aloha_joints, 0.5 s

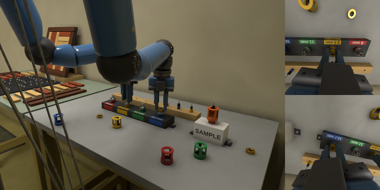R joints -14 7 90 0 -97 168, 469 -116 919, 0 0 -100, -44 90 0, 23. L joints -21 10 87 0 -97 -168, 468 64 919, 0 0 -100, 17 99 0, 23. Torso joints 830. Base. Camera -167 -515 1203, 76 58 -30, 61 -79 0
[-0.373, 0.167, 1.520, 0.000, -1.686, -2.936, 0.25, -0.250, 0.125, 1.576, 0.000, -1.699, 2.932, 0.25, 0.830, 0.000, 0.000, 0.000]

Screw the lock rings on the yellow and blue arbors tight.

[-0.373, 0.167, 1.519, 0.000, -1.685, -2.933, 0.37, -0.250, 0.125, 1.575, 0.000, -1.698, 2.933, 0.41, 0.830, 0.000, 0.000, 0.000]
